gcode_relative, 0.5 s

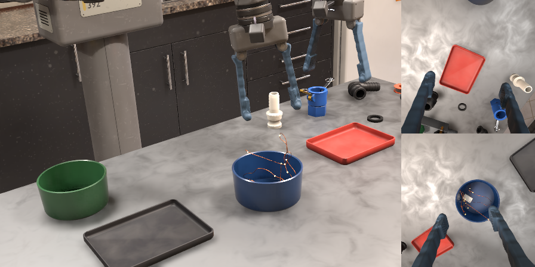R 723 20 995, 15 6 -99, -47 -87 -12, 80. L 663 259 994, 0 0 -100, -98 -22 0, 124. Camera 1473 -610 1380, -78 48 -41, 56 83 -7

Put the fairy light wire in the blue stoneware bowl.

T1 G91 G1 X9.8 Y13.6 Z-33.6 A-0.2 B-4.2 C7.2 S39.9
